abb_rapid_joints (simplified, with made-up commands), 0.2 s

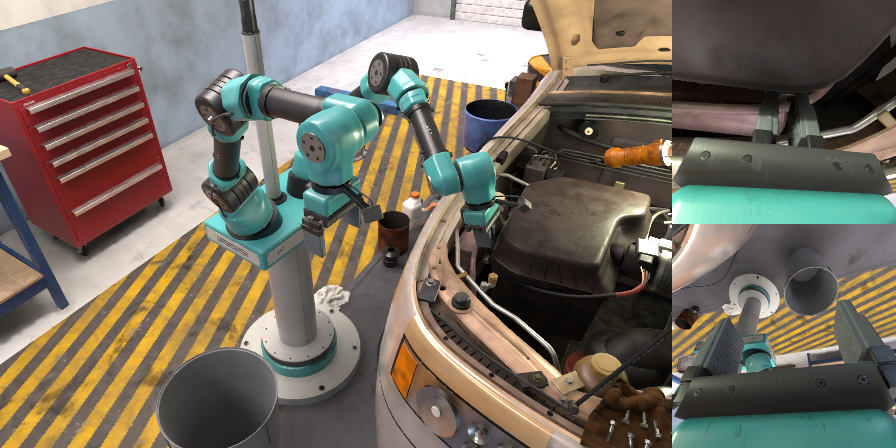R joints 1 27 59 -20 94 -2, 634 -444 1254, 0 0 -100, 0 -100 0, 94. L joints -27 52 76 -33 53 50, 753 -11 1012, 26 3 -96, 9 -100 -1, 13. Camera 1102 -977 1802, -53 60 -60, 78 63 -4
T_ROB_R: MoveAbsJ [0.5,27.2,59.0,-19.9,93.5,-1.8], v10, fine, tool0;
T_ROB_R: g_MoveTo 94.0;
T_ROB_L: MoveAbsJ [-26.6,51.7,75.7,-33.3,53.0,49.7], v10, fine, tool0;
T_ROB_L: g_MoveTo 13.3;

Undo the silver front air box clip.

T_ROB_L: MoveAbsJ [-27.0,50.8,77.6,-33.4,52.4,50.5], v40, fine, tool0;
T_ROB_L: g_MoveTo 0.2;
